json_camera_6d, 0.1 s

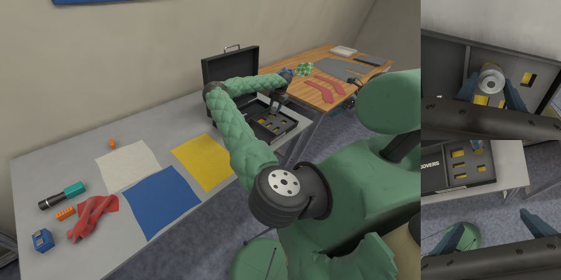R 663 -155 981, -32 43 84, 73 -44 51, 110. L 427 -209 1253, -4 72 69, 63 55 -54, 49. Base. Camera 772, 4 -72 -69
{"right": {"position": [0.663, -0.155, 0.981], "rotation": [-0.597, -0.783, 0.175, 0.734, -0.445, 0.513], "gripper": 0.110}, "left": {"position": [0.427, -0.209, 1.253], "rotation": [0.774, -0.414, 0.480, 0.632, 0.553, -0.543], "gripper": 0.049}, "base": [0.000, 0.000, 0.000]}

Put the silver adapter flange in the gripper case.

{"right": {"position": [0.663, -0.155, 0.981], "rotation": [-0.597, -0.783, 0.175, 0.734, -0.446, 0.512], "gripper": 0.110}, "left": {"position": [0.426, -0.202, 1.257], "rotation": [0.773, -0.415, 0.479, 0.633, 0.552, -0.543], "gripper": 0.043}, "base": [0.000, 0.000, 0.000]}
